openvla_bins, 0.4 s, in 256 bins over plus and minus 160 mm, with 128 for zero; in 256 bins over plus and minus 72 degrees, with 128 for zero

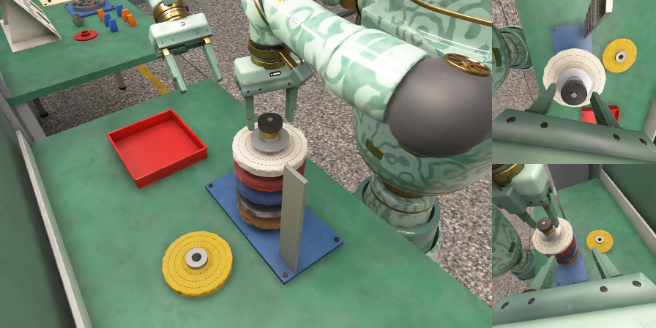R -90 -163 676, 39 92 1, -87 37 -34, 66. L 45 -84 641, 5 71 70, -96 22 -16, 65. Base. Camera 675, -4 -72 -70

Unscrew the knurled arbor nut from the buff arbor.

128 128 128 128 128 128 153 129 132 131 128 128 128 81 128 128 128
